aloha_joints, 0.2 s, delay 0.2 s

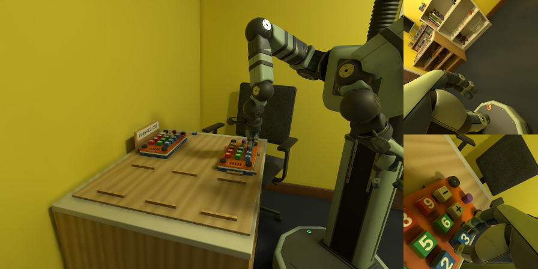R joints 119 10 26 114 54 -32 127, 344 -247 68, 1 5 -100, -71 -70 -4, 18, tips 13 22 104, 20 54 105, 5 53 105, -9 36 47. L joints 128 15 34 111 67 -48 129, 358 238 151, 1 0 -100, 86 -51 1, 35, tips 12 -15 104, 20 -63 105, 6 -63 105, -9 -34 56. Torso joints 713. Base. Camera 948 436 433, -45 -83 -33, -88 48 0
[2.226, 0.260, 0.596, 1.930, 1.177, -0.840, 2.256, 0.43, 0.012, -0.015, 0.104, 0.020, -0.063, 0.105, 0.006, -0.063, 0.105, -0.009, -0.034, 0.056, 2.079, 0.172, 0.458, 1.993, 0.941, -0.561, 2.214, 0.23, 0.013, 0.022, 0.104, 0.020, 0.054, 0.105, 0.005, 0.053, 0.105, -0.009, 0.036, 0.047, 0.713, 0.000, 0.000, 0.000]

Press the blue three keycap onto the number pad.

[2.226, 0.260, 0.596, 1.930, 1.177, -0.840, 2.256, 0.44, 0.012, -0.015, 0.104, 0.020, -0.062, 0.105, 0.006, -0.063, 0.105, -0.009, -0.034, 0.056, 2.063, 0.180, 0.453, 1.995, 0.930, -0.533, 2.218, 0.04, 0.014, 0.043, 0.098, 0.019, 0.044, 0.102, 0.004, 0.043, 0.101, -0.009, 0.036, 0.047, 0.713, 0.000, 0.000, 0.000]
